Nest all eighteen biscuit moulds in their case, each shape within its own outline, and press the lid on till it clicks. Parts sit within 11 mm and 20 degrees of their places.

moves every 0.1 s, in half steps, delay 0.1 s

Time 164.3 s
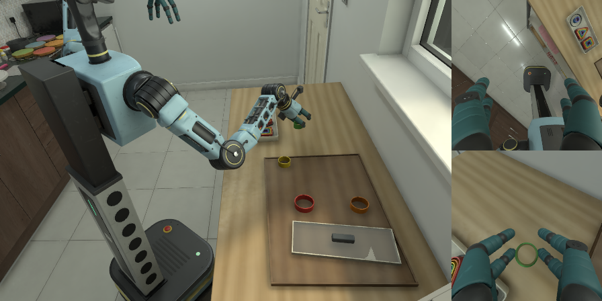C537 R561669522553577536556499417035t519474631i519525631m481525631r481474631e488647441 L433573580500600500573500432112t519566631i519434631m481434631r481566631e361538564

R412498654502460501500
R412498652502464501500m500497500
R412498652500464500500r500503499
R415500647500468500500
R420504638500472500500
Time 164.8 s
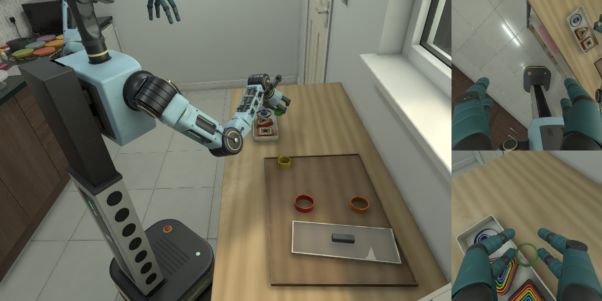C537 R543669555541577548576500435034t519474631i519525631m481525631r481474631e487645461 L433573580500600500573500432112t519566631i519434631m481434631r481566631e361538564

R430514619503478499500r500503499
R442524595503482499500
R458532565
R476534538
R487528516
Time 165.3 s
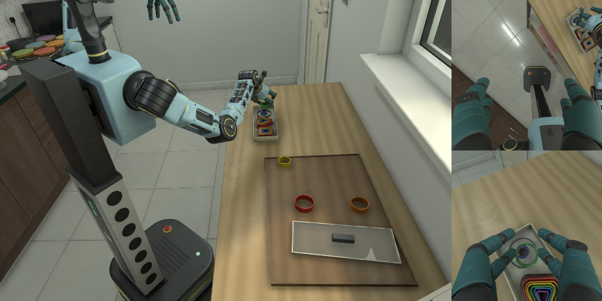C537 R532674573536577553583500444034t519474631i519525631m481526631r481475631e483643473 L433573580500600500573500432112t519566631i519434631m481434631r481566631e361538564

R496518505
Rr500503499e504496500
R498502499
hold
hold
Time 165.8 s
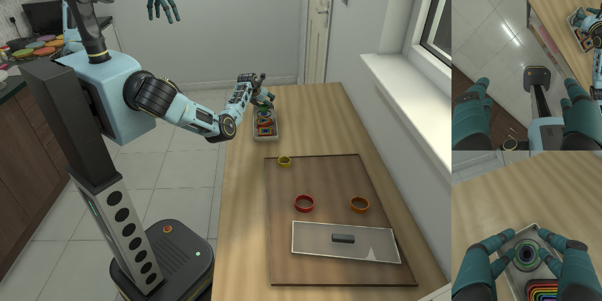C537 R532676574536576554583500445034t519474631i519525631m481526631r481475631e483643473 L433573580500600500573500432112t519566631i519434631m481434631r481566631e361537564

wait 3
Rm500496499r500503500
hold
hold
Rr500504500
hold
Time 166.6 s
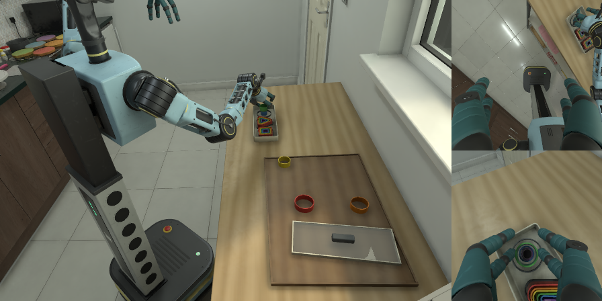C537 R532676574536576554583500445034t519474631i519525631m481525631r481474631e483643473 L433573580500600500573500432112t519566631i519434631m481434631r481566631e361537565

R501500498
R501504498r500504499
R500508500m500497499
R500512500
R499516497
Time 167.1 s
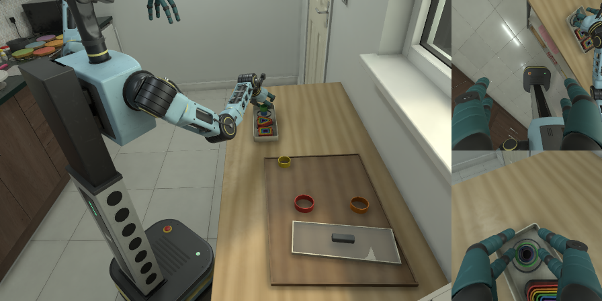C537 R532677574536576554583500445034t519474631i519525631m481525631r481475631e483643474 L433573580500600500573500432112t519566631i519434631m481434631r481566631e361537565

R500518496
R498520495
R499520497m500496499
R499518497
R499514497t500497500i500504500m500500499r500500499
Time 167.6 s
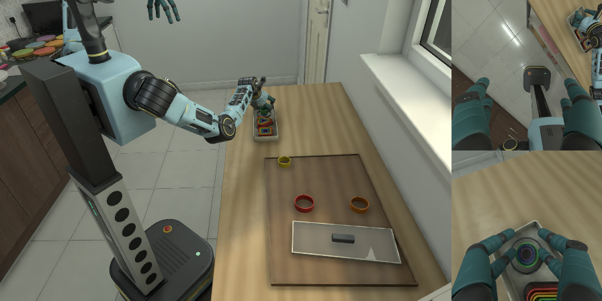C537 R532681573536576554583500445034t519474631i519525631m481526631r481475631e482643473 L433573580500600500573500432112t519566631i519434631m481434631r481566631e361537564

Rr500499499
R499504497i500503500m500501500r500499499
Rr500499499
Rm500501500r500499500
R498498499m500502500r500498500
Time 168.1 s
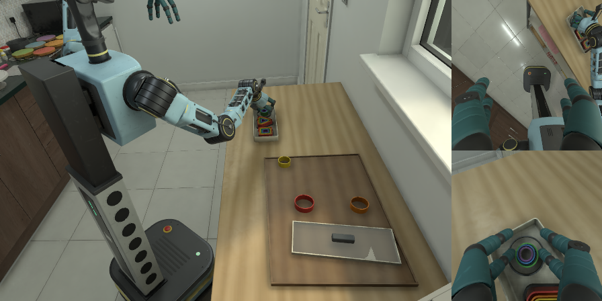C537 R532683573536576554583500445041t519472631i519528631m481527631r481473630e482644473 L433573580500600500573500432112t519566631i519434631m481434631r481566631e361537565

Rr500498501
hold
hold
R499480497
R500462496
R501442477
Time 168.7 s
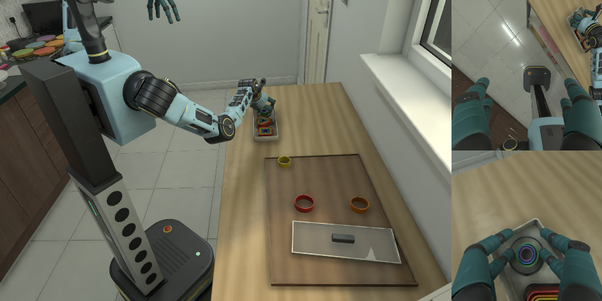C537 R532681573536576554583500445041t519471631i519528631m481528631r481471631e482643473 L433573580500600500573500432112t519566631i519434631m481434631r481566631e361537565

R502434451500504500500
R507444408500510500500
R511460371500514500500t500494500i500506500m500506501r500494500
R515478342500520500500t500493500i500507500m500507501e505534375
R516490327500524500500r500494500
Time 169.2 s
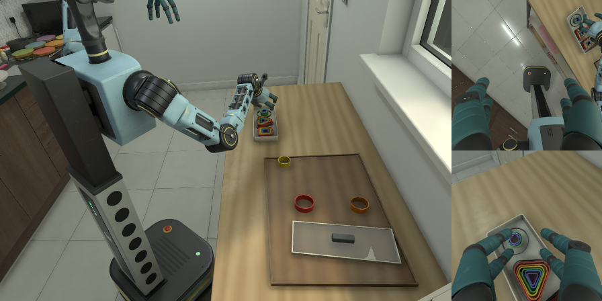C537 R534671556539576552580500439049t519467631i519532631m481532631r481468631e483648459 L433573580500600500573500432112t519566631i519434631m481434631r481566631e361538565

R516496323498526499500m500503500r500497500
R515500320497528501500
R515500320497528501500
R515500320497528501500
R515500320498528499500e462484364
